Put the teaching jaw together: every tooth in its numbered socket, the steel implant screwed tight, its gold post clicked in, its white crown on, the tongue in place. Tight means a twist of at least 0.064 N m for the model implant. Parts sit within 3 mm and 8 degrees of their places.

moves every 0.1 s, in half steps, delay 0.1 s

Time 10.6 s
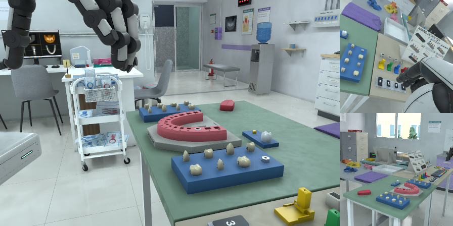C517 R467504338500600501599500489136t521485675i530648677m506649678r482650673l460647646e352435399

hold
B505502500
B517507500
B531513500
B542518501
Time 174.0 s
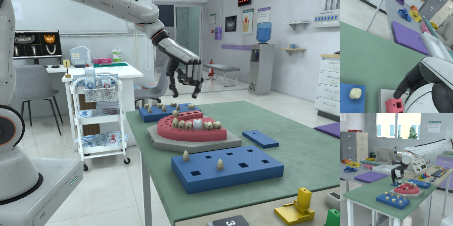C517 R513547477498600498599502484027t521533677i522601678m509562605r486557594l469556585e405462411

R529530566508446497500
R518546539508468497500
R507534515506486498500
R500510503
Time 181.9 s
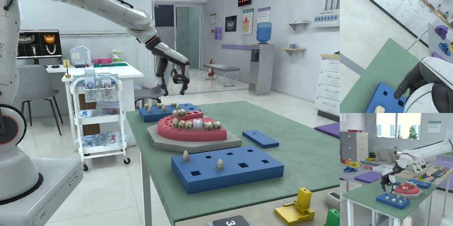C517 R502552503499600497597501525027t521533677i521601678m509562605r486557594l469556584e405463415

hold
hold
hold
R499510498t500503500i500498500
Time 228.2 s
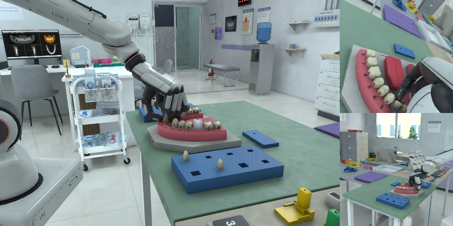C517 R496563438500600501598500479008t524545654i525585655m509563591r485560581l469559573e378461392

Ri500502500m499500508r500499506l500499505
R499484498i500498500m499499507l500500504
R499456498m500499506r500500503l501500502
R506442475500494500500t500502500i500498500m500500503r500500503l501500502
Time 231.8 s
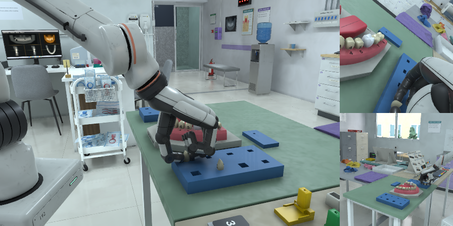C517 R510568382500600500596500529000t525550654i526580656m509561601r486557590l470556581e391460398

R498492501m500500496r500501496
R498480501m500500496r500501496l500501497
R500456500m500500496r500501496l500501497
R500428500m500500496r500501496l500501497
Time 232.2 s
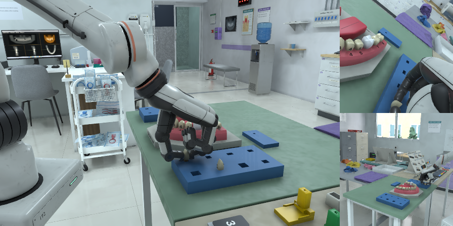C517 R510566382500600500596500529000t525550654i526580656m509561595r486557585l470557577e390460398

R496416518500494500500m500501496r500501497l500501497
R487422555500482500500r499501497
R481446593500470500500
R477476620501462502500m500502499r499502499l500501499
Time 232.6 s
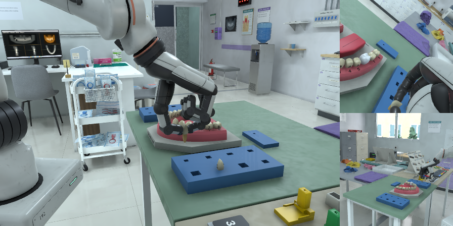C517 R509550388501600500594499535000t525550654i526580656m509562590r486558581l469559573e383461400

R472498631501460502500
R472504631501458502500
R476504615504462502500r500502499
R482504585504472502500
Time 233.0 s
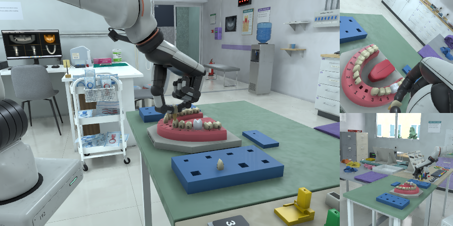C517 R503547415501600499580500560001t525550654i526580656m509564589r485560580l469560572e379461399

R489502551504484502500
R494500522
hold
hold
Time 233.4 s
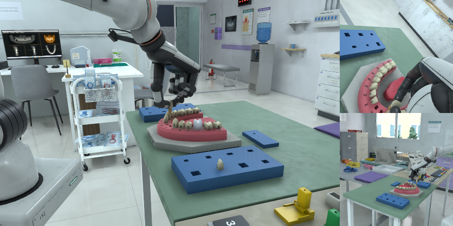C517 R501548427500600499571501571001t525550654i526580656m509564589r486561579l469560572e380461398

hold
R500522500503500500500
R499542498
R499544498
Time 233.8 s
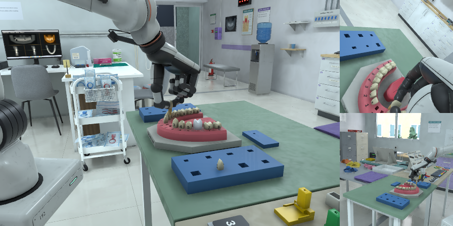C517 R501549428500600501571500571001t525550654i526580656m509564589r486561579l469560572e381461398

R499534498502502499500
R499528498
R499526498
R499524498500500500500
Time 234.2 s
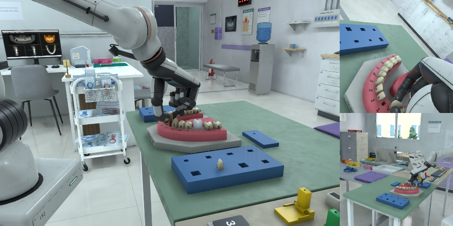C517 R500558428499600502571499570001t525550654i526580656m509564589r486561579l469560572e383461398

R500522500
R499514498
R499504498
hold
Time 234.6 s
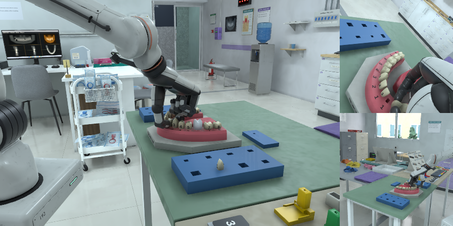C517 R501562428499600502571499570001t525550654i526580656m509564589r486561579l469560572e385460398

hold
Rt501503499i501497499
Rt500501500i500499500
Rt500499500i500501500
Rt500498500i500502500
Rt500498500i500502500
Rt500497500i499503500
Rt500492502i498510501m500499506r500498505l501498505
Rt500491502i498512501m500499508l500498504
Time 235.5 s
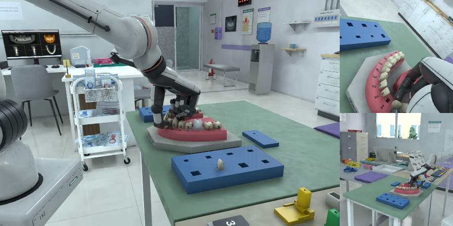C517 R501562427499600502571499570005t524547654i526582655m509564589r486561579l469560572e385460398

Rt500491502i498511501m500500508r500497509l501497508
Ri500503500m500500508r500499506l500499505
Rt500495501i500498500m500499507r500500505l500501504
Rm500499505r500500503l501500502
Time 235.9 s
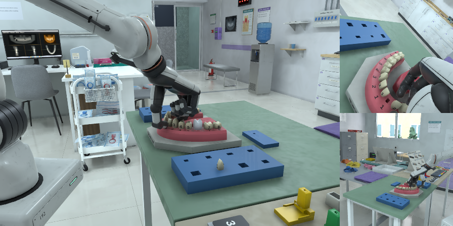C517 R501562427499600502571499570018t524540655i524595656m509563600r486558589l469556580e385460398

R499484498i500498500r500500503l501500502
R499454498t500499501m500500502
R512442473499506498500t500503500r500499502l500499502
R531454433500516500500t500505499
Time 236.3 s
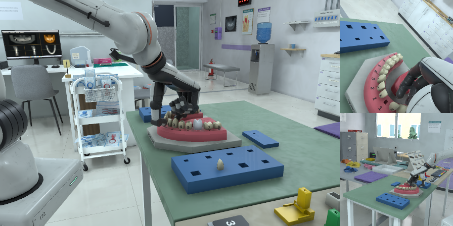C517 R501558427499600502571499570019t524537655i524592656m509562605r486558592l469557583e383461398

R548476399501524502500
R556494380498530501500l501500501
R558504376497532500500t500501500
R560504375497532500500t500501500
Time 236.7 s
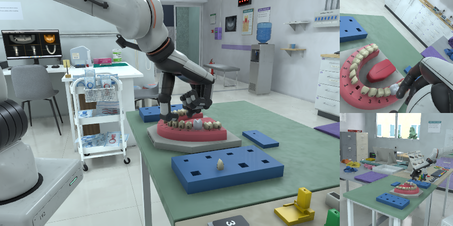C517 R510552408499600502582499558014t524541654i524592656m509562605r486557594l469556584e388460399

R560506375497532500500
R558508376496530498500
R547520398496526498500
R530540434498518497500
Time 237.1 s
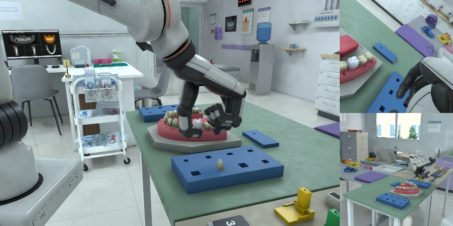C517 R523553382499600502593500537013t525542654i524592656m509562605r486557594l470556585e400461395

R514542469
R504524489496502498500
hold
hold
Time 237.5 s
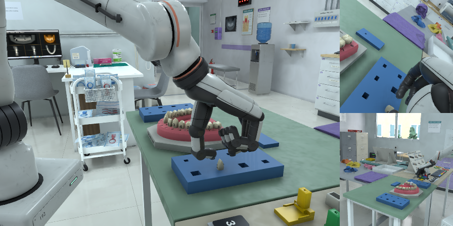C517 R528561372500600502596500530013t524542654i524592656m509562605r486557594l470556585e407462392

hold
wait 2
R498498501
hold
R498498501
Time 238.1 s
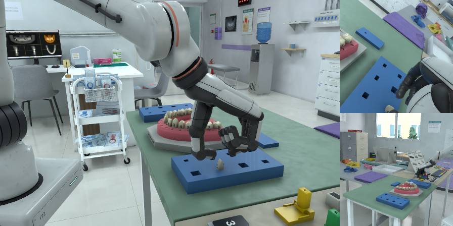C517 R528560372500600501596500529013t524542654i524592656m509562605r486557594l470556585e406462392

R498498501
hold
R497500500t500502500i500497500
R497508500t500504500i501495500
R499516498
R500522500t500503500i501495500
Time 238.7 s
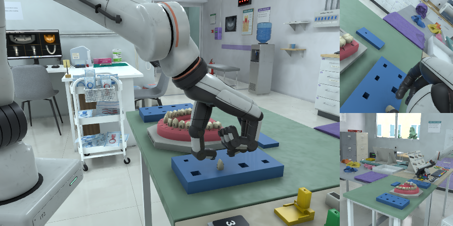C517 R528561373500600501596500529010t525544655i525589656m509562605r486557594l470556585e406462392

R500522500t500502500i500495500
R498522501t500502500i500495500
R497520500t500503500i500495500
R497512500t500504500i501495500
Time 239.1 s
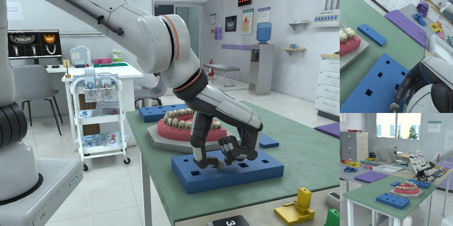C517 R528566373500600501596500529004t525547655i525583657m509562605r486557594l470556585e408463391

Rt500504500i501495500
Rt500500499i500499499
Rt500503498i500497498m500500497r500500498l500500498
Rt501506497i501495497m500499495r500500496l501500496
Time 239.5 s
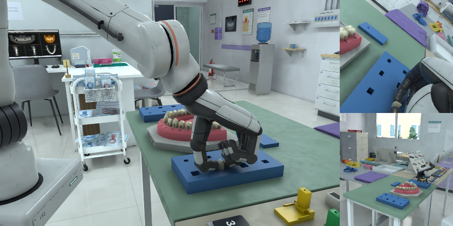C517 R528567373500600501596499529000t524549655i526580657m509562605r486557594l470556585e409463391

Ri501494497r500500496
Rt501507497i501493497m500500495r500500496l501501496
R497496500m500500495r500500496l501501496
R499486498m500500496r500501496
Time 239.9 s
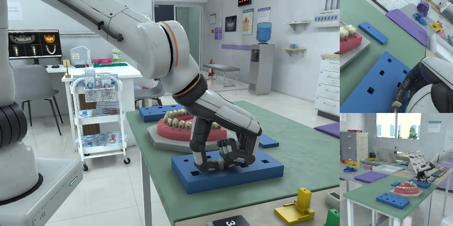C517 R528568373500600501596500529000t525550654i526579656m509561600r486557589l470556580e409463391

R500470500m500500496r500501496l500501497
R500446500m500500496r500501496l500500497
R495428504m500500496r499501496l500501497
R486418524m500501496r499501497l500501497
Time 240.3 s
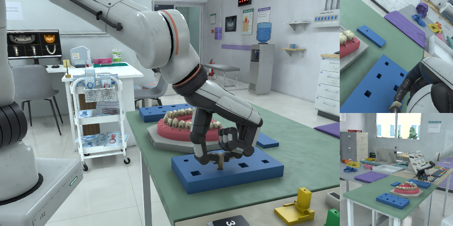C517 R528562373500600501596500529000t525550654i526579656m510561594r486558584l470558576e407462392

R472424552500496500500
R458452583500492500500m500502498r500502498l500501498
R447484605501490502500
R442500614501490502500
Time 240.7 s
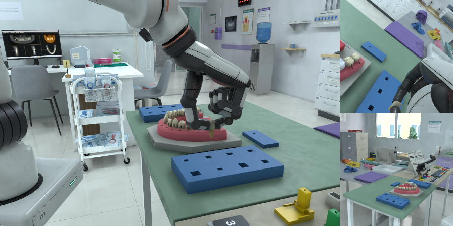C517 R522547383501600501595499532000t525550654i526579656m510563590r486559580l469559573e395460397

R440502615501490502500r499502499
R442502614501490502500
R442502614501490502500
R444502607501490502500
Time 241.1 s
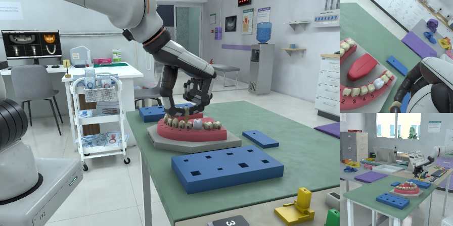C517 R509547408501600500592499539000t525550654i526579656m510564589r485561579l469559572e380461399

R451502597503490500500
R464502571
R478502543504496502500
R489500519
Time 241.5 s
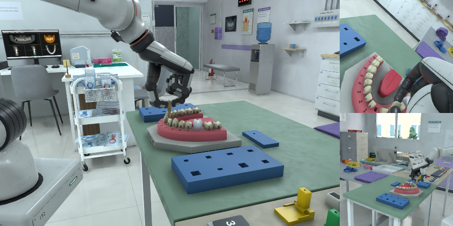C517 R499548428501600499590499544000t525550654i526579656m510564589r485561579l469559572e371462396

hold
R500500500
hold
hold
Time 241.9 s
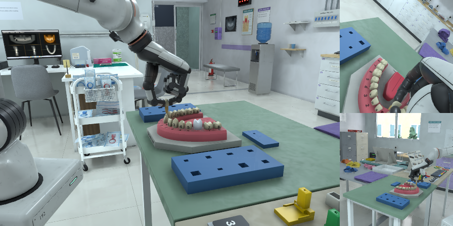C517 R498548431500600501589500545000t525550654i526579656m510564589r485561579l469559572e370463395

hold
hold
R500498497
hold
hold
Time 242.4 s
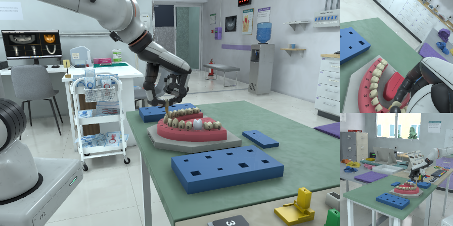C517 R498548431500600501589500545000t525550654i526579656m510564589r485561579l469559572e370463396

hold
R499522498500498500500
R497540500
R498544501500498500500
R500534500
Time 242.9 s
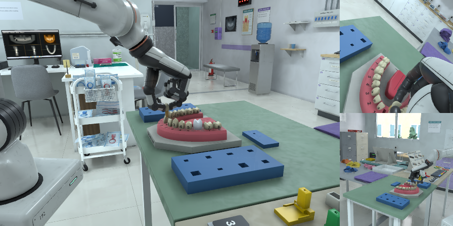C517 R498552431500600501589500546000t525550654i526579656m510564589r485561579l469559572e372462396

R499528498
R499526498
R499526498
R499522498
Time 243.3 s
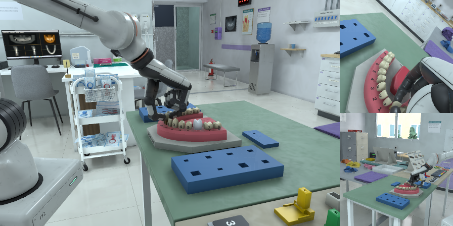C517 R498559431500600501589500546000t525550654i526579656m510564589r485561579l469559572e374462396

R499512498
hold
hold
Rt501503499i501497499
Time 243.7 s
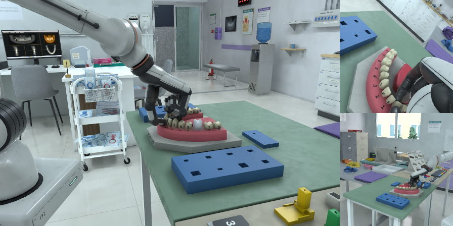C517 R498562431500600501589500546000t525550654i526579656m510564589r485561579l469559572e375462396

Rt500499500i500499500
Ri500501500
Rt500499500i500502500
R499502498t500498500i500502500
Rt500497500i499503500
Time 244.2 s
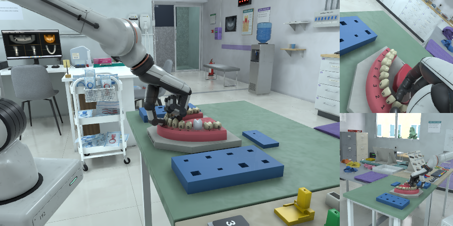C517 R498562431500600501589500546002t525548654i526580656m510564589r485561579l469559572e375462396

Rt500495500i499507500m500499506r500498505l501498505
Ri499508501m500498510l500498504
Rt500497501i499508502m499498510r500497509l501497508
Rm499500508r500499506l501499504
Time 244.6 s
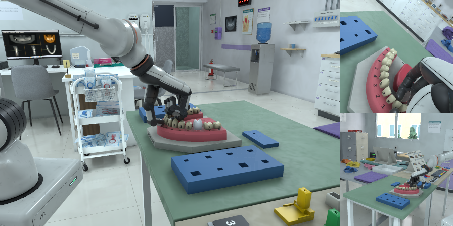C517 R498563431500600501589500546009t525544654i525586655m510562595r486559583l469557576e375462396

R500486500i499502501m500500506r500500505
R500460500i500498500r500500503l500500502
R500436497t500501500r500500503
R501424494t500503500i500497500m500501501r500500503l500500502
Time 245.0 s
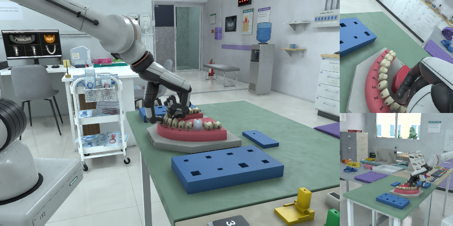C517 R498559431500600501589500546012t524543655i524590657m509561604r486558590l469556580e374462396

R506418482r500499502l501500502
R514416466r500499502l501500502
R522416453l501500502
R524418446
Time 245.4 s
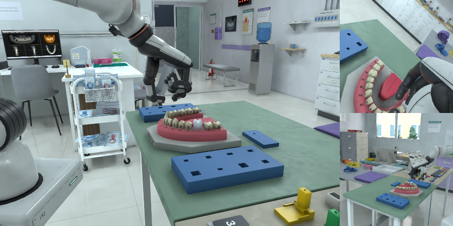C517 R499542427501600501589499546008t525545655i525588657m509562605r486557594l470556583e370463396

R522430450
R516446459
R510466474
R504486489
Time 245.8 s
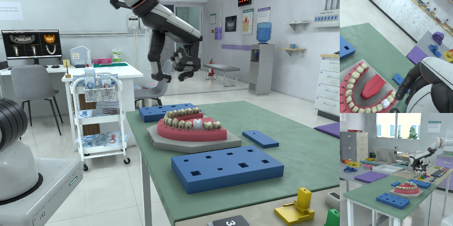C517 R504526417500600501589499546008t524546655i525588657m509562605r486557594l470556584e373462399

hold
hold
R499500498
hold
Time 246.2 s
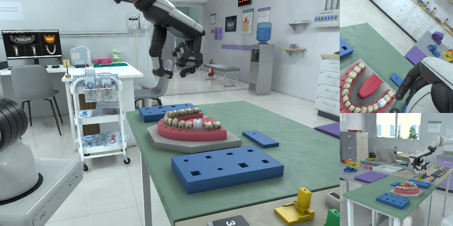C517 R504525416500600501589500546008t524546655i525588657m509562605r486557594l470556584e374462399

hold
hold
hold
hold
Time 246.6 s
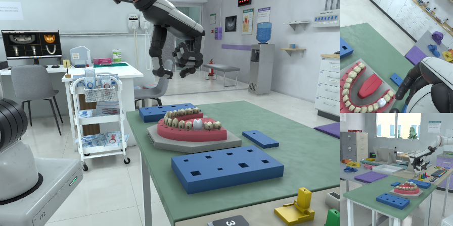C517 R504525416500600501589500546008t524546655i525588657m509562605r486557594l470556584e374462399

hold
hold
hold
hold
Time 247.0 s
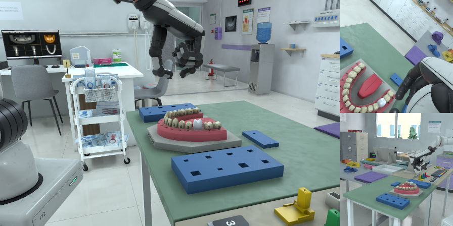C517 R504525416500600501589500546008t524546655i525588657m509562605r486557594l470556584e374462399

done
